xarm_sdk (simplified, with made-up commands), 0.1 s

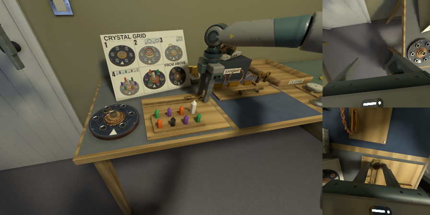R 619 -329 19, 0 0 -100, -100 0 0, 50. L 639 404 214, 0 0 -100, 0 -100 0, 128. Base. Head -12 38. Camera 139 -18 368, 77 -17 -62, -21 -98 0
right.set_servo_cartesian([619.1, -329.1, 19.0, 179.8, 0.0, -90.0])
right.set_gripper_position(335)
left.set_servo_cartesian([639.2, 403.7, 214.3, 179.9, 0.2, 0.0])
left.set_gripper_position(850)
base.move(0.0, 0.0, 0.0)
head.move(-12.3, 37.9)

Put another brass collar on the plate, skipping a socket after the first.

right.set_servo_cartesian([619.0, -328.8, 19.1, 180.2, -0.1, -90.0])
right.set_gripper_position(69)
left.set_servo_cartesian([639.2, 403.8, 214.2, 179.9, 0.1, 0.0])
base.move(-0.1, -0.2, 0.0)
